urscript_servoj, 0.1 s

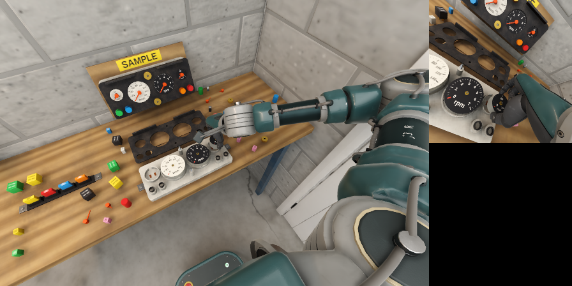R joints 78 68 -104 127 34 -59 76, 468 -203 61, 0 0 -100, 100 2 0, 29, tips 15 16 125, 14 75 125, 6 44 63, -10 42 56, -22 42 51. Torso joints 738. Base. Camera 118 -35 599, 52 -24 -82, -43 -90 0
servoj([1.3673, 1.1951, -1.8076, 2.2104, 0.5868, -1.0357, 1.3293])
rq_move(179)
set_thumb([0.015, 0.016, 0.125])
set_index([0.014, 0.075, 0.125])
set_middle([0.006, 0.044, 0.063])
set_ring([-0.010, 0.042, 0.056])
set_little([-0.022, 0.042, 0.051])
set_torso([0.738])
set_base([0.000, 0.000, 0.0000])

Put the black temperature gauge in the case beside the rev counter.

servoj([1.3875, 1.1709, -1.8417, 2.2100, 0.5731, -1.0383, 1.3581])
rq_move(219)
set_thumb([0.016, 0.032, 0.122])
set_index([0.016, 0.061, 0.122])
set_middle([0.007, 0.044, 0.063])
set_torso([0.737])
set_base([0.000, 0.000, 0.0001])
